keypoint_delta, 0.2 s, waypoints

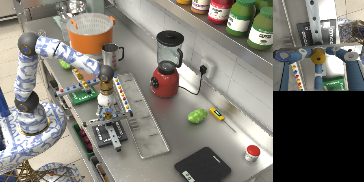R -119 966 939, -1 100 0, -96 0 28, 40, tips 0 -28 146, 24 14 147, -25 14 147. Base. Camera 1107, 1 65 76, 100 -2 0

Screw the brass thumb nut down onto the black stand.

R500499500489500501510500500t500505501i494497500m505497500 B500500500
